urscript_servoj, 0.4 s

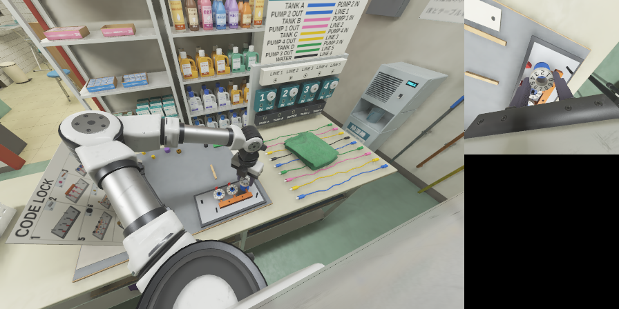R joints -29 108 100 128 81 72 -42, 558 -207 93, 0 0 -100, -80 -60 0, 45. Torso joints 639. Base. Camera 245 -29 630, 64 -24 -73, -36 -93 0
servoj([-0.5081, 1.8853, 1.7397, 2.2298, 1.4150, 1.2536, -0.7373])
rq_move(152)
set_torso([0.639])
set_base([0.000, 0.000, 0.0000])

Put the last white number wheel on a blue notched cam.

servoj([-0.5033, 1.8787, 1.7521, 2.2287, 1.4266, 1.2479, -0.7429])
rq_move(175)
